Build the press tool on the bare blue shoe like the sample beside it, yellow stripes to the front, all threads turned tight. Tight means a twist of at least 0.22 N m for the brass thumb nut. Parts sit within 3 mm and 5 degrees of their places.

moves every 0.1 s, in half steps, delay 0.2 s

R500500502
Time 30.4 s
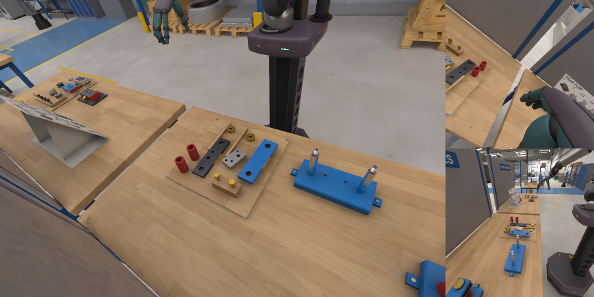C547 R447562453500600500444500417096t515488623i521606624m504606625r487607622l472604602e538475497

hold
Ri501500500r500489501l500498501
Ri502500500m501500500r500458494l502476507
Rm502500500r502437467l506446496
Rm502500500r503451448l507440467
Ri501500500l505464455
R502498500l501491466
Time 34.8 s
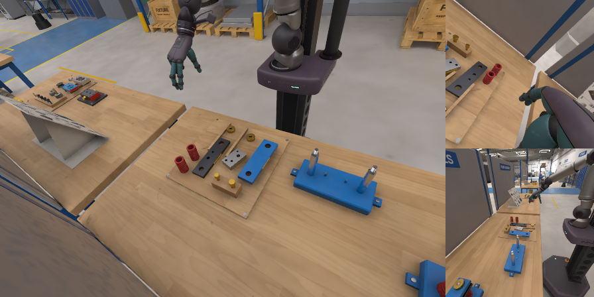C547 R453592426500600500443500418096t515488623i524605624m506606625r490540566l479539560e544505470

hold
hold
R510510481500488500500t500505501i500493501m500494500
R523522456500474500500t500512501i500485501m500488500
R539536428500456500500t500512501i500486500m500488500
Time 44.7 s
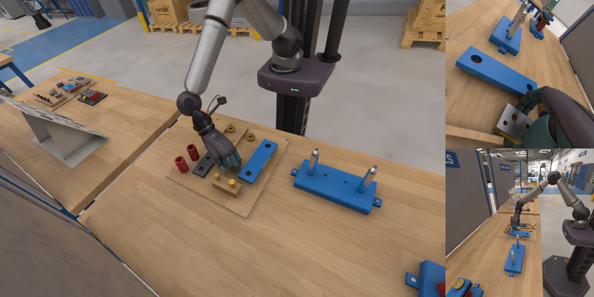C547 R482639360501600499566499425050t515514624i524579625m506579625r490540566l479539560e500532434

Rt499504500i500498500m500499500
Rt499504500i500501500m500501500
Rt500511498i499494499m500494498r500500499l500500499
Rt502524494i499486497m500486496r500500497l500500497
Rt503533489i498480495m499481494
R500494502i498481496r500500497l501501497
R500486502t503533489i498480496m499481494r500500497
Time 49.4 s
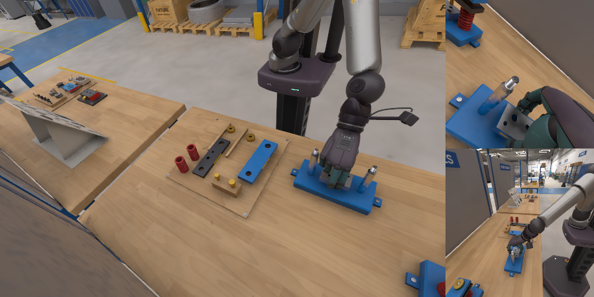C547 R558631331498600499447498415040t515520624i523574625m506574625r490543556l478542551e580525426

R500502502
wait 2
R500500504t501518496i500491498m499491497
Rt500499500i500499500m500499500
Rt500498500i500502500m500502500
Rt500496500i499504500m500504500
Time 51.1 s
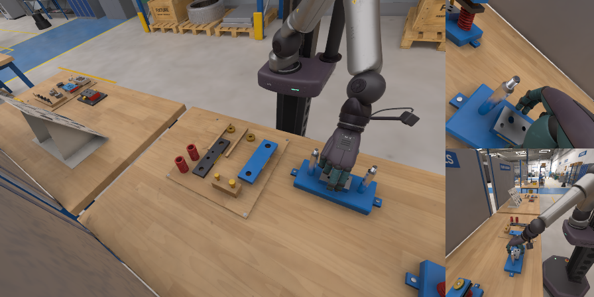C547 R559629331497600499447498415058t515510624i524583625m506583626r490540563l479539558e580525427

R438394527500490500500
R411416538500484498500
R388444545502482498500
R377468550500478498500
R373486551500478500500
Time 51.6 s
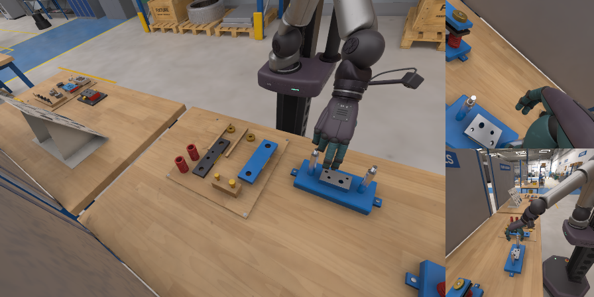C547 R550607334497600499451498413058t515510624i524583625m506583626r490540566l479539559e567514439

R373498551500478500500
R371506551500478500500
R371510551500478500500
R369516553500478500500
R371516553500478500500
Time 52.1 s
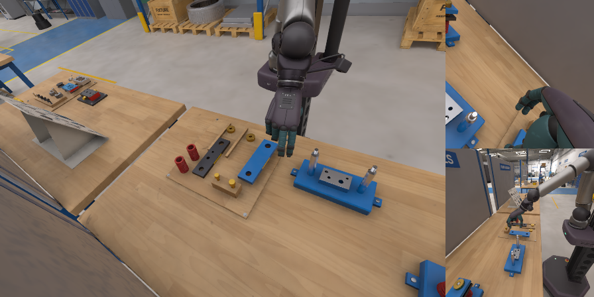C547 R524604344499600499466499406058t515510624i524583625m506583626r490540566l479539559e550510447

R369520553500478500500
R369520553500478500500
R369520553500478500500
R371520553500478500500
R373522553500478500500
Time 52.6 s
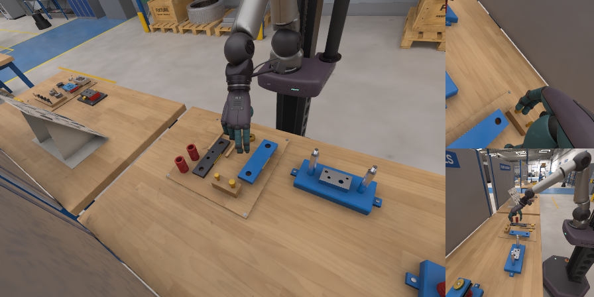C547 R496608355499600499481499402058t515510624i524583625m506583626r490540566l479539559e534511450

R373524553500478500500
R373526551500478500500e416536498
R373528551500478500500
R386530547500480500500
R407532539500484500500
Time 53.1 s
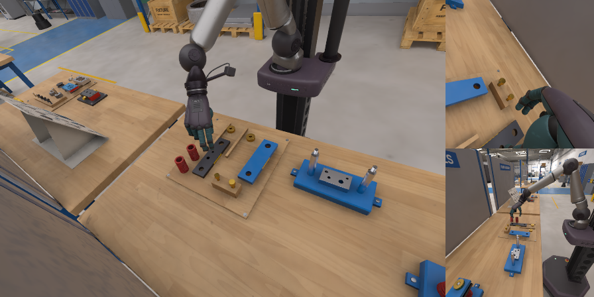C547 R468613365500600499498499400058t515510624i524583625m506583626r490540566l479539559e515516451

R438528527500490500500
R470516515
R491506507
hold
hold
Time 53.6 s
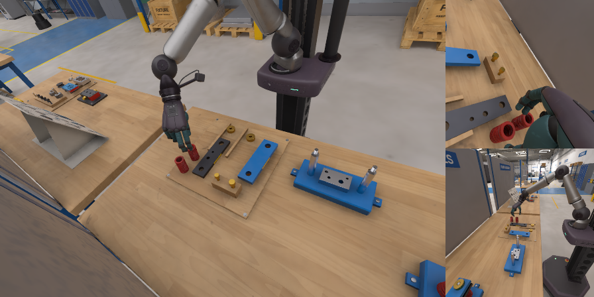C547 R450619373500600499509499400058t515510624i524583625m506583626r490540566l479539559e502524451

hold
hold
hold
R502498500
R504498500
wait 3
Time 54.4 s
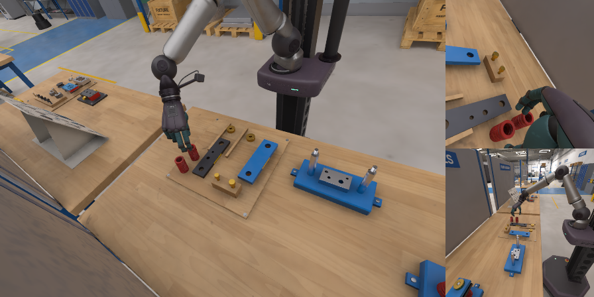C547 R450619373500600500508500400058t515510624i524583625m506583626r490540566l479539559e501524451

hold
R500514500t500505500i500495500m500495500
R500530500
R500544500t500505500i500496500m500495500
R502542502t500507500i500497500m500496499
R502534502t500501500i500499500m500499500
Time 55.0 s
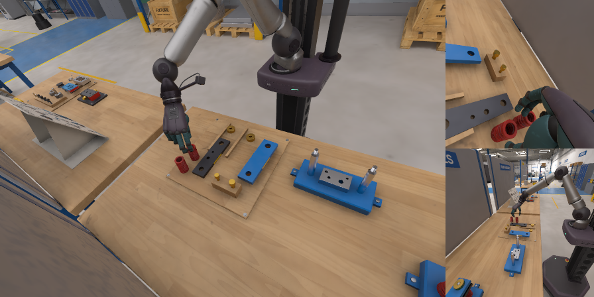C547 R450622372500600500508500400049t515514624i524579625m506579626r490540566l479539559e501525450

R502524502
R502514502
hold
hold
hold
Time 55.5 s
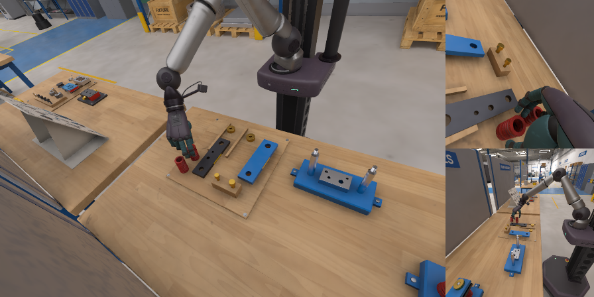C547 R450629373500600500509500400046t515516624i524577625m506577626r490540566l479539559e497528450

Rt500505500i500495500m500494500
R500498500
Ri500495500m500494500
Rt500504500i500495500m500494500
Rt500504500i500495500m500494500
Rt500504500i500495500m500494500
